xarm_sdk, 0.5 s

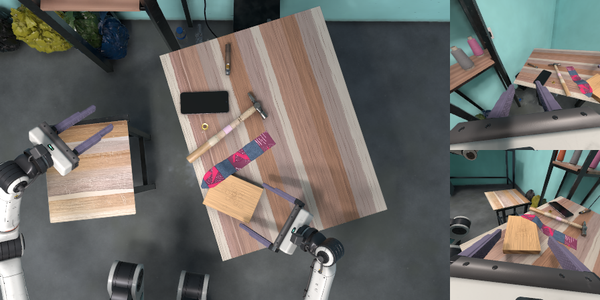R 521 -291 685, 30 78 -56, 93 -36 0, 128. L 698 165 851, 67 -53 -52, -62 -79 0, 58. Camera 615 -193 1933, 5 2 -100, 15 -99 -1
right.set_servo_cartesian([520.7, -291.2, 685.2, -179.6, -56.3, 68.4])
right.set_gripper_position(850)
left.set_servo_cartesian([697.9, 164.8, 851.1, -180.0, -58.8, -38.3])
left.set_gripper_position(385)

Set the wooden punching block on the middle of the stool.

right.set_servo_cartesian([518.6, -292.6, 677.8, -180.7, -54.1, 75.1])
left.set_servo_cartesian([700.8, 228.8, 890.9, -180.0, -58.7, -37.5])
